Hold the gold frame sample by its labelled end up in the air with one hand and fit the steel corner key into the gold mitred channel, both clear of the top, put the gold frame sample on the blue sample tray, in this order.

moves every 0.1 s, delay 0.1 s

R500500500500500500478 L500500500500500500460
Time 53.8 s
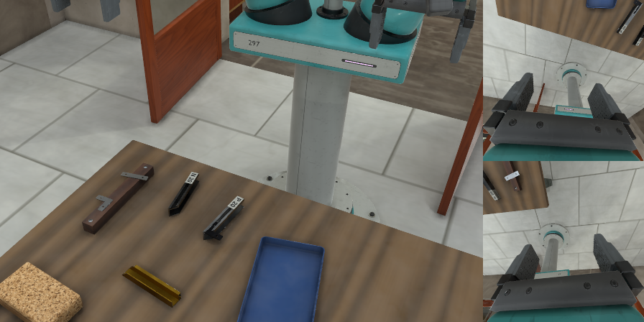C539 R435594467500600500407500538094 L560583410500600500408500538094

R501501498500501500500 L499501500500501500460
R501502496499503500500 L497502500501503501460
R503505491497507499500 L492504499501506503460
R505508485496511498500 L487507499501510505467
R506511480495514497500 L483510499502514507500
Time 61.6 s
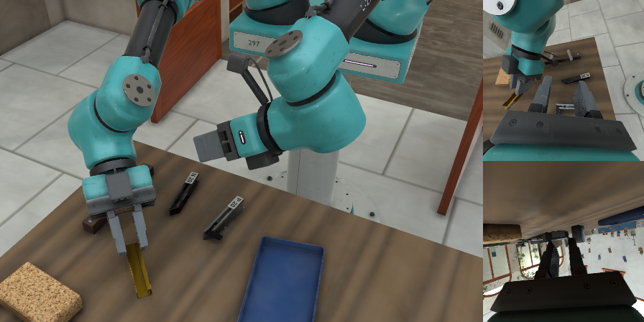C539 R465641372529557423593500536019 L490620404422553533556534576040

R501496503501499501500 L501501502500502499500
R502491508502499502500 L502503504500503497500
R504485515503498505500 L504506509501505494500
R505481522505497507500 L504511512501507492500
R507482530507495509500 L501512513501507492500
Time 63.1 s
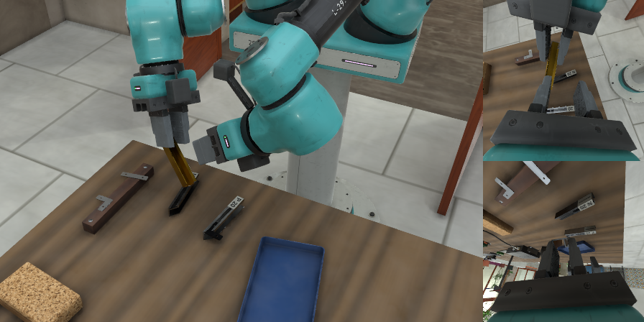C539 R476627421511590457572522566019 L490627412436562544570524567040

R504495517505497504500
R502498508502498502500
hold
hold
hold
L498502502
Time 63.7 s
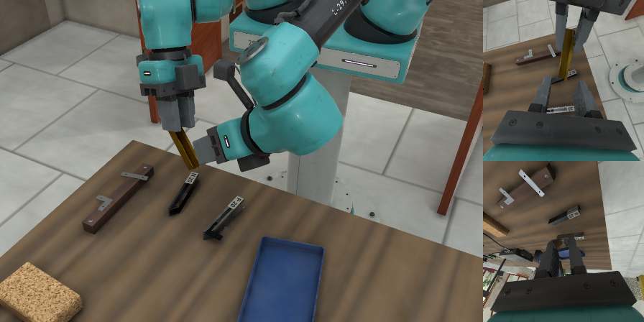C539 R477626425509592461569522569019 L490627412436562544570524567040

L495505503501500499500
L491508506
L488510508501500499500
L487511509
L488512508501499499500
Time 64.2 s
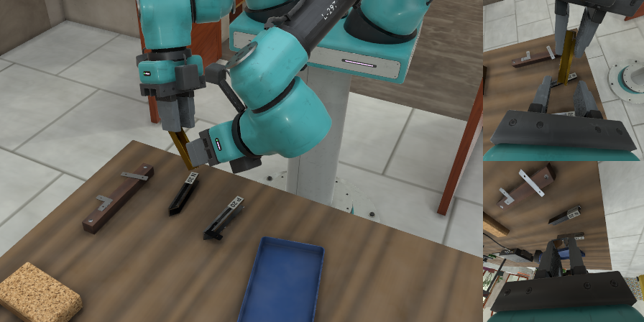C539 R477626425509592461569522569019 L485631415436563545570523567040

L489511507
L491508506500500500500
L494505505
L496504503
hold
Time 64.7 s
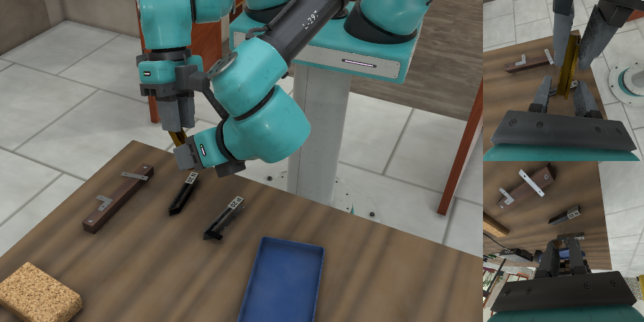C539 R477626425509592461569522569019 L481635418437563545570522568040

hold
L500500500500500500460
L500500500
hold
hold
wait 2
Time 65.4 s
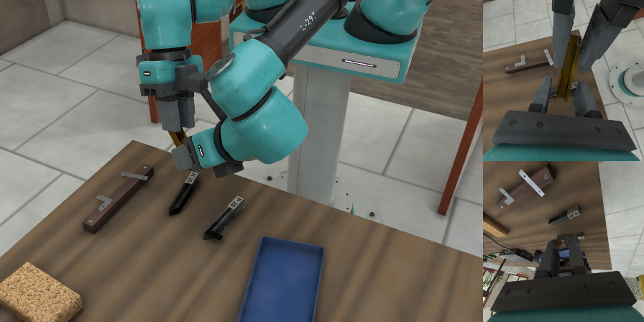C539 R477626425509592461569522569019 L480636418437563545570522568034

hold
hold
hold
hold
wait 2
R501500500500500500515
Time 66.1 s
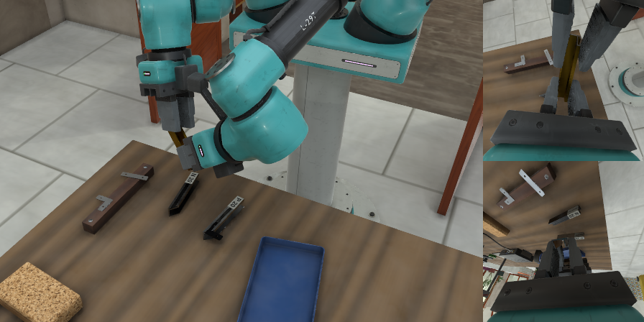C539 R477626425509592461569523569019 L480636418437563545570522568019

hold
hold
hold
hold
R499499500
R499496502
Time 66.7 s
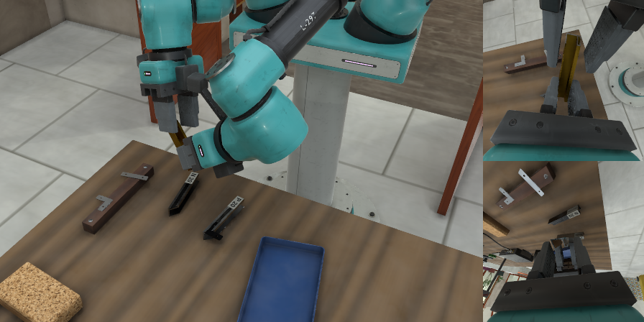C539 R477626425509592461569523569034 L480636418437563545570522568019

R499491504
R498487505501500500500
R494484505502499500500
R487490502504497502484 L502500500501500499500
R477501495506495504500 L505500499502499497500
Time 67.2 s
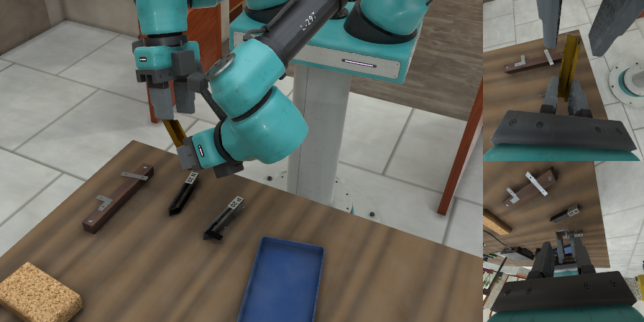C539 R474620427509593464567521571030 L481636419437563546570521568019

R468513488510493504500 L510501498503498494500
R461520483512491505500 L515501498504498490500
R457525481513489506500 L520501497506498487500
R458526480513489506500 L523501497507497485500
R461527481512491505500 L525502496507496483500
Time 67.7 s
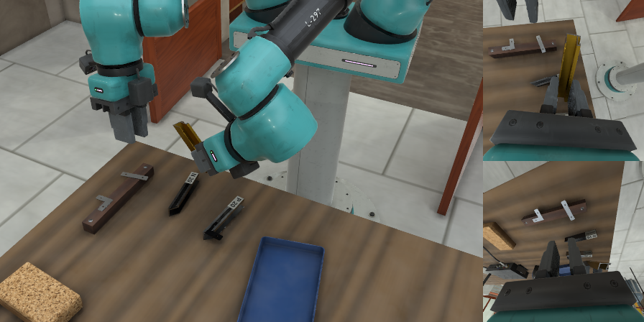C539 R453630418504599486552510585018 L489636417448570549569501572019

R466527484511492504500 L524501496506496483500
R473524488509493503500 L523501497505496484500
R483518492506495502500 L523501497505496485500
R491510495503498501500 L519501497504496487500
L513501498503497491500
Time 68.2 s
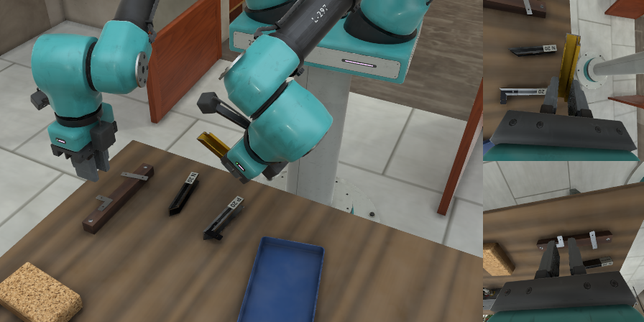C539 R441641413501600500543500590018 L502637415465577553559475577019

L508501499502498494500
hold
hold
R499500500
hold
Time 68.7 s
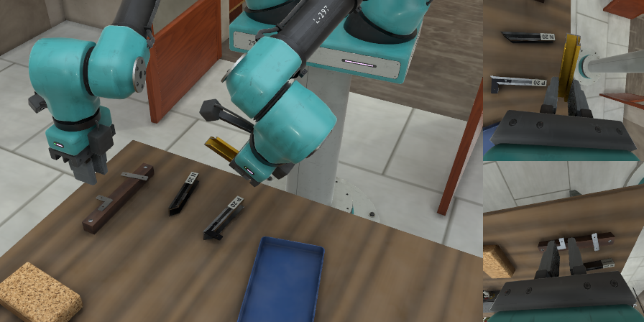C539 R441641412500600500543500590018 L504637415468578553557471577019

R500502500
R500507499
R499513498
R498519497499499501500
R498520497
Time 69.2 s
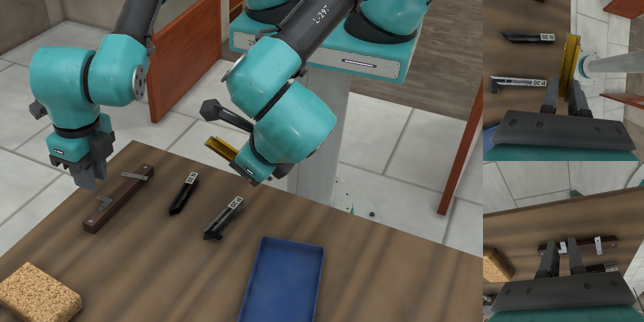C539 R440646412500600500542500591018 L504637415468578553557471577019

R498517499
R499512499
R500508500
R500505500
hold
